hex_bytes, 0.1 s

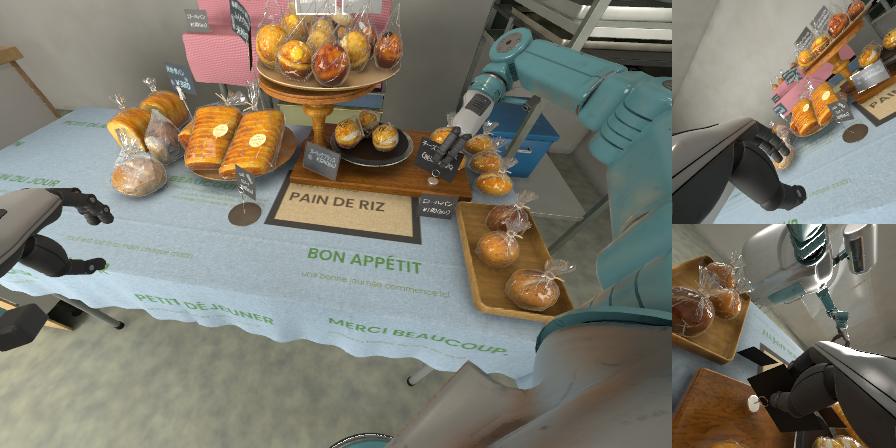R 238 328 471, -28 96 1, -59 -16 -79, 0, tips 15 39 124, 21 53 126, 4 51 126. L -318 266 203, -8 91 42, 16 42 -89, 47, tips 15 -16 124, 21 -78 125, 4 -78 125. Camera 417, 0 76 65, 100 0 0

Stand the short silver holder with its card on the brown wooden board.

800800800800800800FB48017F480280181180280080080080080080080080080082B800800800800800800800800800
